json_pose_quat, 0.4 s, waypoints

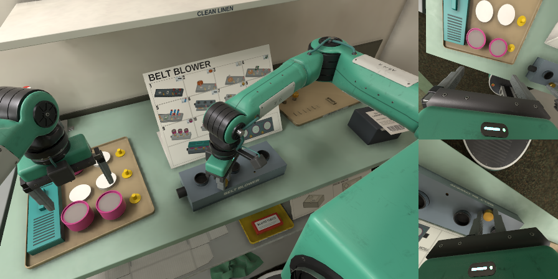R 419 75 66, 0 1 -100, -51 86 1, 23. L 491 389 187, 0 0 -100, 0 -100 0, 110. Base. Camera 96 294 610, 62 -35 -70, -52 -85 -4
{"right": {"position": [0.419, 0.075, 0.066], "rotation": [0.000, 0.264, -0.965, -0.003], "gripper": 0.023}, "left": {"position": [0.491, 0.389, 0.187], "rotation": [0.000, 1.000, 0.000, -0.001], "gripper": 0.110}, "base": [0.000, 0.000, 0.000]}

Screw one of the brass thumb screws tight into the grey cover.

{"right": {"position": [0.419, 0.076, 0.064], "rotation": [0.006, -0.219, -0.976, -0.001], "gripper": 0.000}}
